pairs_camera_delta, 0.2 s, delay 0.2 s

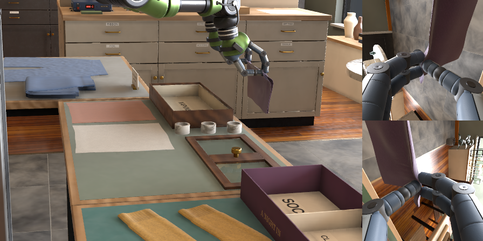R 248 -155 1827, 76 59 28, 64 -76 -13, 0, tips 0 -11 143, 12 2 145, -12 2 145. L 218 -209 2034, 76 59 28, -64 76 13, 0, tips 0 8 143, 12 -6 145, -12 -5 144. Base. Camera 545, 2 -96 -27

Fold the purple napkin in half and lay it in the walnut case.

R: position x=-1 y=+1 z=+5 rotation rx=-0.8 ry=+0.4 rz=-0.1 thumb thumb_x=+0 thumb_y=+8 thumb_z=-3 index index_x=+0 index_y=-6 index_z=-3 middle middle_x=+0 middle_y=-7 middle_z=-3 | L: position x=+0 y=+0 z=+7 rotation rx=-0.5 ry=-0.1 rz=-0.2 thumb thumb_x=+0 thumb_y=-8 thumb_z=-4 index index_x=+0 index_y=+6 index_z=-3 middle middle_x=+0 middle_y=+7 middle_z=-3 | base forward=+1 left=+87 turn_left=+2.2
